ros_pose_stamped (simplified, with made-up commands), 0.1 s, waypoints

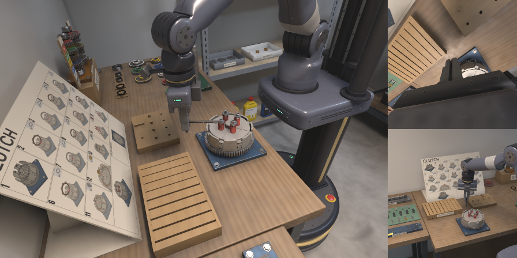R 537 179 992, 1 1 -100, -38 -93 -1, 4. Base. Camera 635 631 1344, -20 -75 -63, -95 31 -8
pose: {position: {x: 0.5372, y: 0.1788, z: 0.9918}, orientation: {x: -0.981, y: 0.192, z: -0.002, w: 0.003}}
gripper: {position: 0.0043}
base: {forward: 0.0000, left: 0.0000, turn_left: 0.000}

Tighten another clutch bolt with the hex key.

pose: {position: {x: 0.5159, y: 0.1799, z: 1.0078}, orientation: {x: -0.996, y: -0.086, z: -0.005, w: 0.001}}
gripper: {position: 0.0003}
base: {forward: -0.0001, left: 0.0004, turn_left: 0.000}
